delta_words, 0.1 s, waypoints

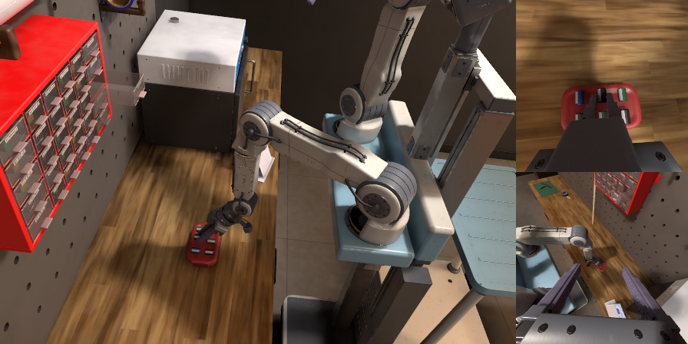R 139 352 1106, -45 73 -52, -75 1 66, 80. L -78 1072 883, -53 84 14, 6 -12 99, 17. Camera 1129, 7 66 75, 99 -10 0

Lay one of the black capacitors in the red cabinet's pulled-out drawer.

R right 0 L left 11 up 140 near 18 tipnear 5 cw 11 tipright 2 close 4
